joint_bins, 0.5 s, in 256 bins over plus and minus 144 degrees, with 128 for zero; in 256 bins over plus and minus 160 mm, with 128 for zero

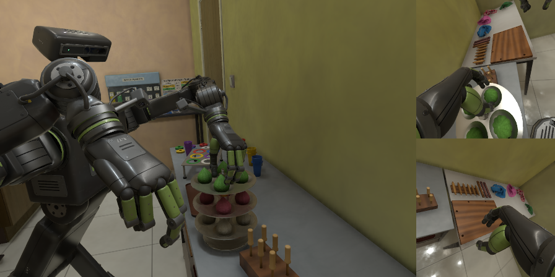R joints 114 78 -85 121 76 -94 59, 421 -363 271, 0 1 -100, 94 -34 0, 43, tips 15 17 125, 24 76 125, 6 76 125, -10 40 66, -22 39 59. L joints 108 26 -96 103 90 -52 46, 460 -48 216, -13 -16 -98, -77 64 0, 43, tips 15 -18 124, 24 -76 125, 7 -76 126, -10 -41 66, -22 -39 60. Torso joints 411. Base. Camera 582 -655 479, -23 94 -25, 97 23 -7

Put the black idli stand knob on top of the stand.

128 128 128 128 128 128 128 116 128 128 128 128 128 128 128 128 128 128 128 128 128 128 128 128 134 129 122 133 125 117 124 128 130 128 128 126 128 128 126 128 128 128 128 128 128 128 129 128 128 128
